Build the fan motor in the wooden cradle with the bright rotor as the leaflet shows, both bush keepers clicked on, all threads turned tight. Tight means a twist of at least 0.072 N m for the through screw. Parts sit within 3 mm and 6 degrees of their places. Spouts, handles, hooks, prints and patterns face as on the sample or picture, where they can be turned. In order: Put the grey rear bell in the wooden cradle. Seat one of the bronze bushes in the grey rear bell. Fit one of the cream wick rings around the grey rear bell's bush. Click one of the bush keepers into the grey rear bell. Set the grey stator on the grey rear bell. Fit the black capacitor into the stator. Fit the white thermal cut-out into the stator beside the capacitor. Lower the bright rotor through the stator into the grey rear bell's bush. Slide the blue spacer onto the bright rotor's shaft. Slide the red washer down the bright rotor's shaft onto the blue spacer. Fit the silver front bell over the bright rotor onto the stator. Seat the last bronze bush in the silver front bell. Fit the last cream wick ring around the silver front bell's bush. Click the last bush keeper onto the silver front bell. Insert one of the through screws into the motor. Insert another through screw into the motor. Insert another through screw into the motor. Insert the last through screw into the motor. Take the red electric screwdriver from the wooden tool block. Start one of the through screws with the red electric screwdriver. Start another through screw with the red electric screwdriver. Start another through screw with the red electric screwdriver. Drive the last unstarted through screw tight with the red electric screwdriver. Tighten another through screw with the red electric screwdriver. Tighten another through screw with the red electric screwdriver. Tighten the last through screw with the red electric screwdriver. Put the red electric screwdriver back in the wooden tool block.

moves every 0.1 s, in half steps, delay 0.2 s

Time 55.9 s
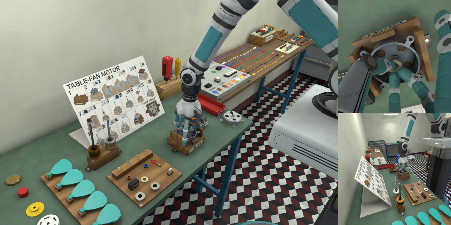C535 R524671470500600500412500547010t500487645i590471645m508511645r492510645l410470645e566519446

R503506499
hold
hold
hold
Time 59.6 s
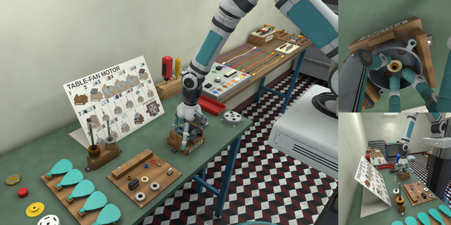C535 R524674470498600502412498547027t500478647i612463629m512517646r488517647l387463629e565520446

Rr500499500
R503492499t500498500m501501500r499502500
R502470497t500494500m503504500r497504500
R495452485m503504500r497505500
R478452454
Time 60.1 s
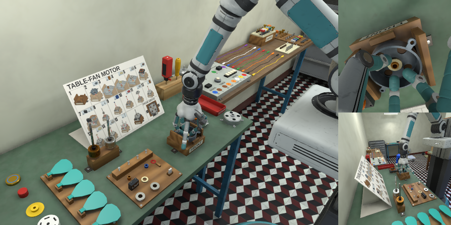C535 R524672470498600502412498547028t500478647i613463629m513518646r487518647l387463629e566519446

R465462426r499502500
R457474412
R457482409498502499500
R455490408
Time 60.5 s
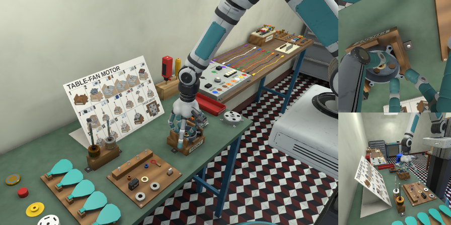C535 R518663458498600502412497547037t500473647i613463629m516521646r484522647l387463629e568513438

R455496408
R456508406
R457516409498500499500
R458524410
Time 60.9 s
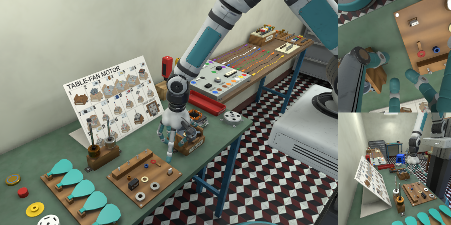C535 R508662438499600502412498548037t500473647i613463629m516521647r484522647l387463629e564513427

R459530413497502501500
R460532415
R462528424
R471522439
